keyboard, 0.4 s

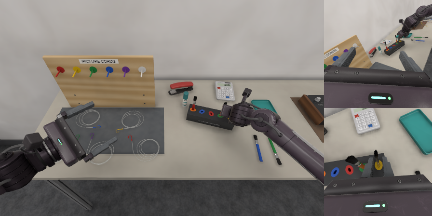R 319 591 504, 26 72 65, 93 0 -37, 21. L -169 381 289, 73 7 68, 59 42 -69, 110. Camera 676, 0 74 67, 100 0 0

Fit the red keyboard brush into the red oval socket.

R> a7 r51 s13 q1
